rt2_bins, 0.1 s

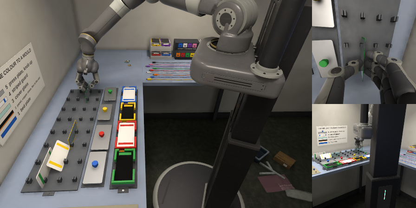R 765 -62 75, 16 7 -98, 91 38 17, 3, tips 0 -14 176, 30 13 178, 0 11 179, -30 12 179. Base. Camera 82 784 712, 24 -77 -59, -95 -32 4

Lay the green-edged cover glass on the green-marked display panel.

0 128 128 128 128 128 128 255 128 129 128 128 127 128 128 128 128 128 128 128 128 128 128
